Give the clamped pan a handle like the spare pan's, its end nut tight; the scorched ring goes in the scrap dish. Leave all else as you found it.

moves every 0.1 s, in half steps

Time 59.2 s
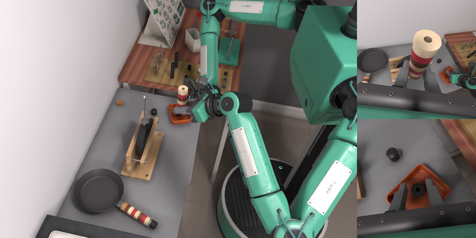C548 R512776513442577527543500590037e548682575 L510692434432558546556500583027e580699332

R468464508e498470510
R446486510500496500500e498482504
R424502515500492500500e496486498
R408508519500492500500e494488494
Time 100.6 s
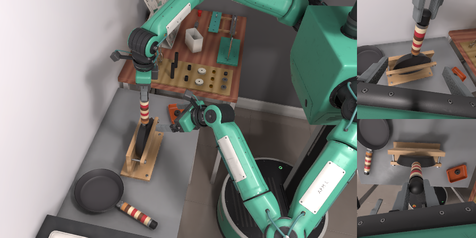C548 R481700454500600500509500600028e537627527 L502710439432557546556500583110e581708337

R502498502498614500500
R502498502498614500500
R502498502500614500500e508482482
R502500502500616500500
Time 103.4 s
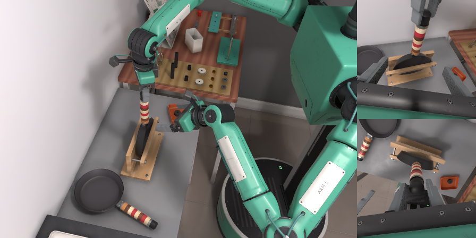C548 R481701454500600500461500592038e537629527 L502710439432557546556500583110e581708337

R502498504498386500500
R504498502500386500500
R502498500500388502500e496516500
R502500502500386500500
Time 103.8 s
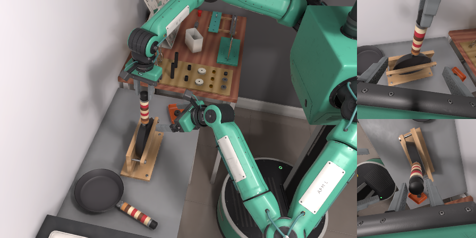C548 R481701454500600500405500530038e536633529 L501710439432557546556500583110e581708337

R502498502500386500500
R502498502500386500500
R504498502500386500500
R502498502500386500500
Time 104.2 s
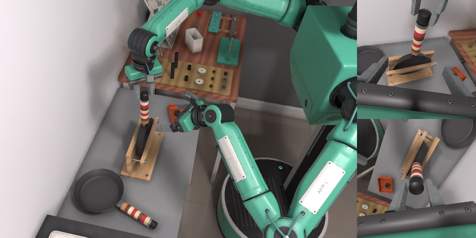C548 R481701454500600500416500446038e535637530 L501710439432557546556500583110e581708337

R502498502500386502500e498512500
R504498502500388500500
R504498502500386500500
R502500502500386500500
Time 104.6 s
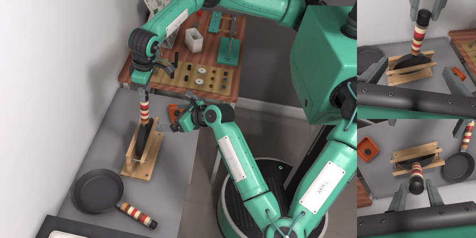C548 R481701454500600500486500401038e534639531 L502710439432557546556500583110e581708337

R502498502500386500500
R502498502500388500500
R502498502500402502500e498508496
R502498502500422502462
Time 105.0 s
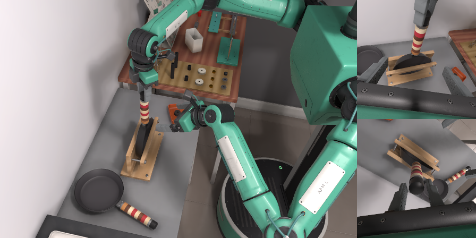C548 R481701454500600500554500416038e534642531 L501710439432557546556500583110e581708337

R504496502500456500500
hold
hold
R502498502500506500500
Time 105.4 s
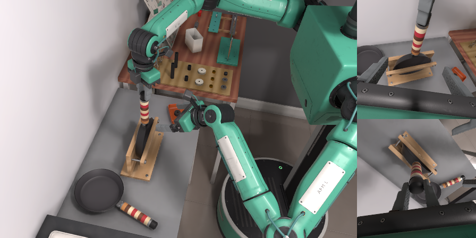C548 R481701454500600500569500427028e534642531 L501710439432557546556500583110e581708337

R502498502500532500500
R502498502500562500500
R502498502500588500500
R504498502500604500500e502492494
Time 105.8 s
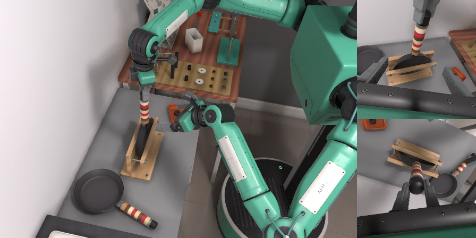C548 R481701454500600500523500403028e534641531 L502710439432557546556500583110e581708337

R504498502498612500500
R504498502498614500500
R504498502498614500500e502488494
R504498502498614500500
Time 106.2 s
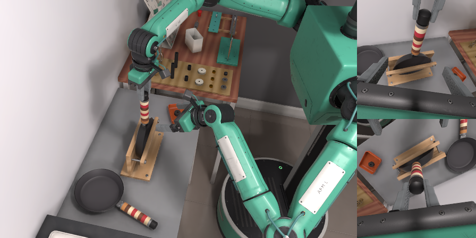C548 R481701454500600500441500419028e534638530 L501710439432557546556500583110e581708337

R504498502498614500500
R502498502498614500500
R502498502498616500500
R502498502498614500500
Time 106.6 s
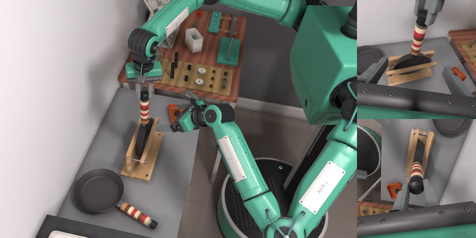C548 R481701454500600500400500493028e535636530 L502710439432557546556500583110e581708337

R502498502498612500500e502486490
R502498502500614500500
R502498502500614500500
R502498502500614500500
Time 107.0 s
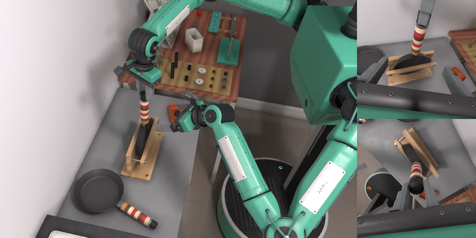C548 R481701454500600500430500572028e536632529 L502710439432557546556500583110e581708337

R502498502500614500500
R502498502500614500500e506482486
R502498502500614500500
R502498502500614500500
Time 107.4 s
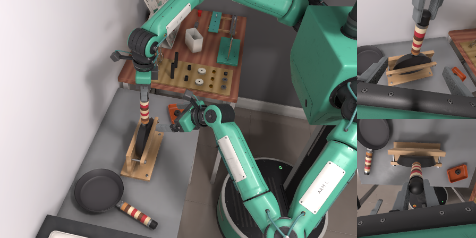C548 R481701454500600500509500600028e537628527 L502710439432557546556500583110e581708337

R502498502500614500500
R502498502500614500500
R502498502500614500500
R502498502500614500500e508482480
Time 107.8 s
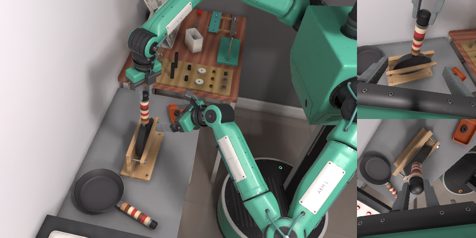C548 R481701454500600500575500566028e539624524 L502710439432557546556500583110e581708337

R502498502500614500500
R502498502500612500500
R502498504500596500500
R502498504500576500500
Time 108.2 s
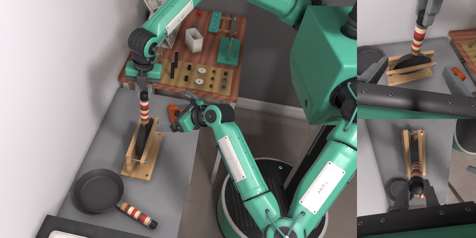C548 R481701454500600500599500484028e541619521 L502710439432557546556500583110e581708337

R502498504500544500500
R502498504500516500500
hold
hold
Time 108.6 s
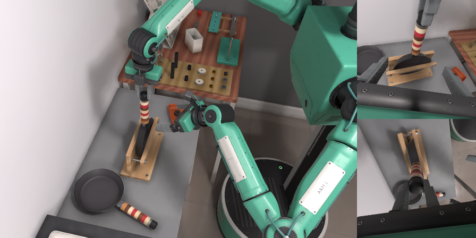C548 R481701454500600500596500471028e541618520 L502710439432557546556500583110e581708337

R502498502500498500510
hold
hold
hold
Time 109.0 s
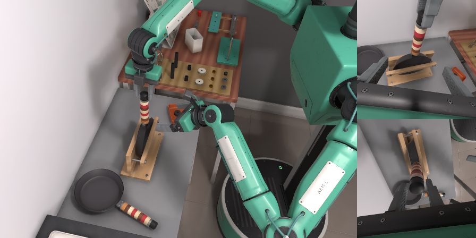C548 R481701454500600500596500472038e541618520 L501710439432557546556500583110e581708337

R504498502500496500500
R504498502500470500500
R502498504500438500500
R502500504500412500500
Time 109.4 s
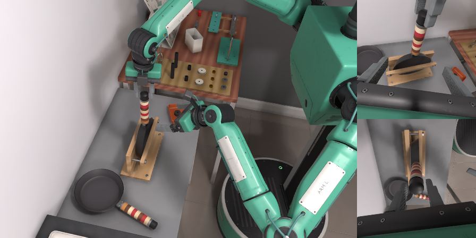C548 R481701454500600500600500504038e540620521 L502710439432557546556500583110e581708337

R502498502500394500500
R502498502498386500500e490524510
R504498502498386500500
R504498502500386502500
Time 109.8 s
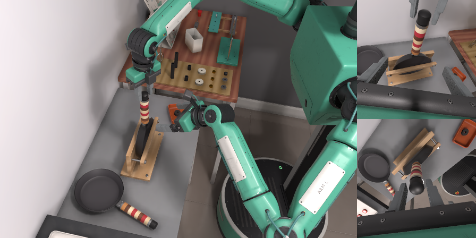C548 R481701454500600500563500578038e539624525 L501710439432557546556500583110e581708337

R502498502500386502500
R502498502500386500500
R502498502500386500500
R502498502500388502500
